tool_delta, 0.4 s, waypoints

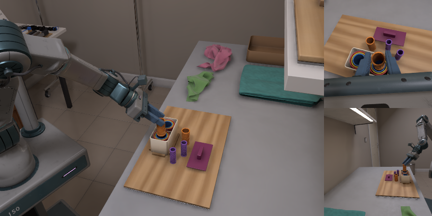R -28 611 776, 74 68 2, 2 0 -100, 30. Camera 761, -2 59 81, 100 4 0

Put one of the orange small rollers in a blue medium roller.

R481499518499501499494
